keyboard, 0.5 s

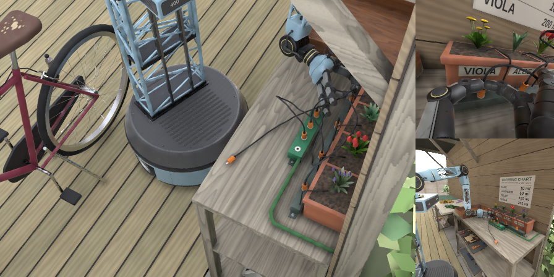R 379 1438 1114, 65 14 -75, -73 -15 -66, 0, tips 0 -14 160, 30 113 166, 0 7 162, -30 113 166. Camera 1506, -7 83 55, 100 8 0

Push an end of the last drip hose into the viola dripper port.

> d1 r3 thumb 0 2 -2 index 0 -1 0 middle 0 -4 -3 ring 0 -1 1
